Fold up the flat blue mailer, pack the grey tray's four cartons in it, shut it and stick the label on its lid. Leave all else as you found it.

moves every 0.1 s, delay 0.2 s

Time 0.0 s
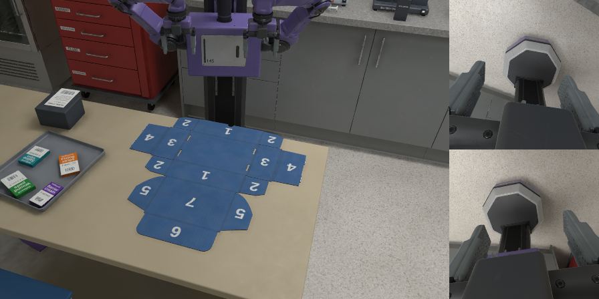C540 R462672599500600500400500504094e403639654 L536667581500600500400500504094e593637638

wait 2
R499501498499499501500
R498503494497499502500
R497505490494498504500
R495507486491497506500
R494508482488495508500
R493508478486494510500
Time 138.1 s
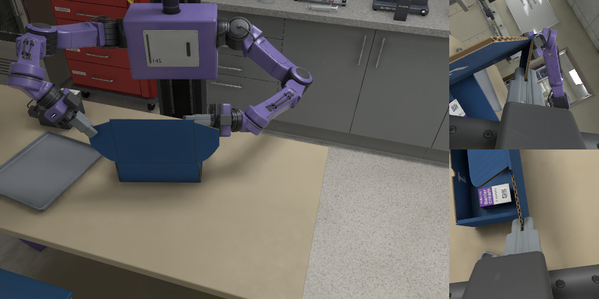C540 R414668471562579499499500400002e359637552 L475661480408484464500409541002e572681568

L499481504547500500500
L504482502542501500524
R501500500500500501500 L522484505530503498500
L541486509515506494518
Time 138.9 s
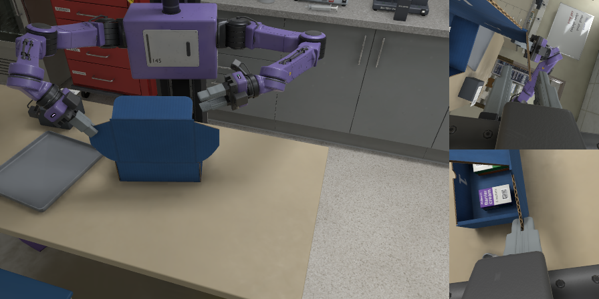C540 R414668471562578499499499400002e359637552 L489651483405517473485402490034e578653572

L525505483462530479500
L526505483462530480503
L525506484462530480500
L520507485462530479503
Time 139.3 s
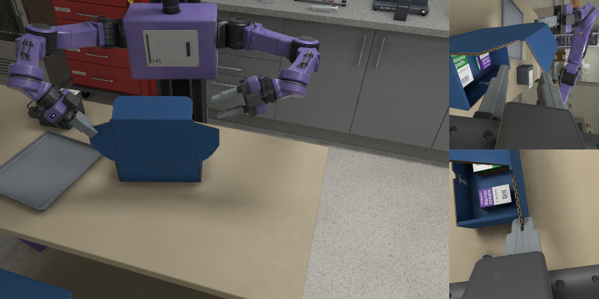C540 R414668471562578499499500400002e359637552 L499653477406535497467415542041e568652559

R500500500 L510508488462529479500
L501509491462529479500
L496510494463529479500
L493511494464529479500e483493493
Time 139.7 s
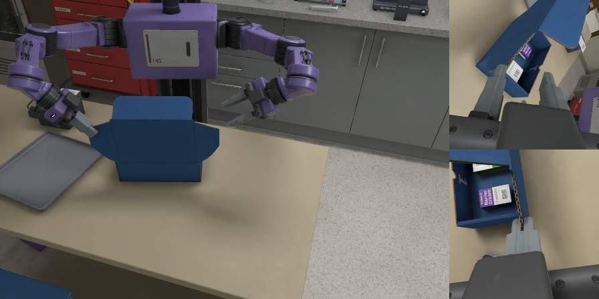C540 R414668471562578499499500400002e359637552 L504656472419559507473454585044e554646549

L488517495469524482500
L482523495476519487500
L479528497486511493500
L481526499
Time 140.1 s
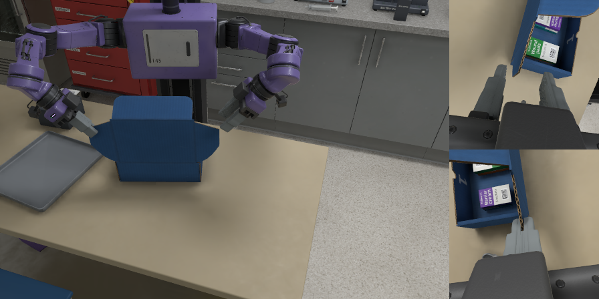C540 R414668471562578499499500400002e359637552 L499663470437578502500498600044e550645547

L487517500
L494508500500499500460
L499501500500499500460
L500500501500500500467
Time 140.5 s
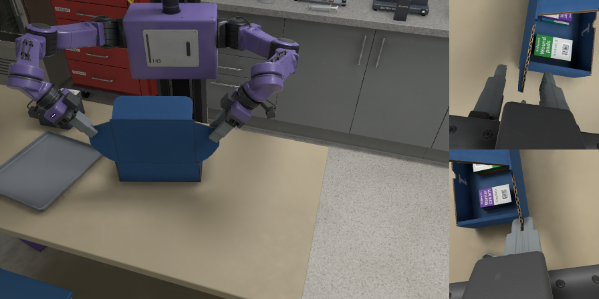C540 R414668471562578499499500400002e359637552 L495668470438579501501500600018e551648547

hold
hold
hold
R501500506500513501500e480497514 L499499506501487500500
R502500511500526501500e465492527 L498499511500474500500
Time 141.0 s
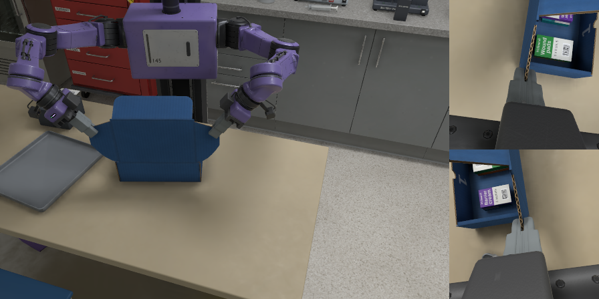C540 R414668471562578499499500400002e359637552 L495668470438579500501501600002e551648547

R504500516500536501500e459488536 L496499516500464500500
R506500517500537501500 L495500517500463500500e537499530
R507500515501537500500 L493500515501463500500e527494526
R508500513501536500500 L492500513501464500500e518490520
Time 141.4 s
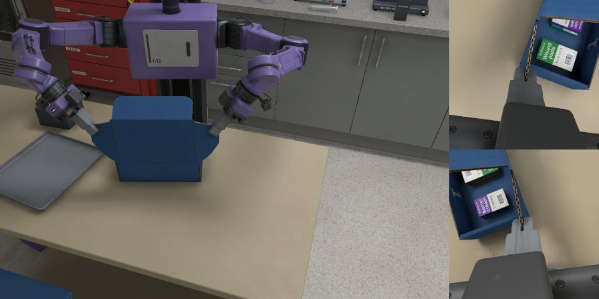C540 R415668475559578480468499405002e346634563 L494668474441579481470501595002e565648557

R510500509501536500500 L490500510500464500500e509488512
R511500506500536500500 L488500506500464500500
R512500503500537500500 L487500503500464500500
R513501501499537500500 L486501501499464501500
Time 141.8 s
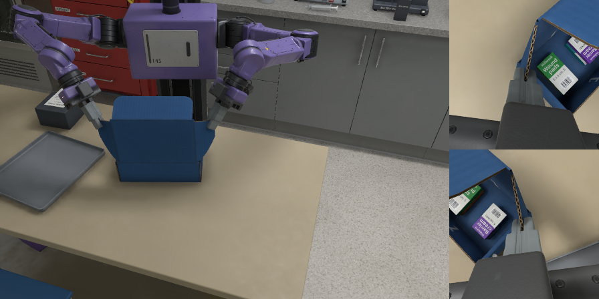C540 R418668479544578456429500430002e344625571 L491668478456579457430500572002e570644563

R514501501497536500500e541456504 L486501501497464501500e482479490
R515502501495536499500e550457503 L485502501495464501500e477479487
R515504501493535498500e558460504 L485504501492465502500e473480485
R514506501489533497500e564463505 L486507501488467503500e472480486
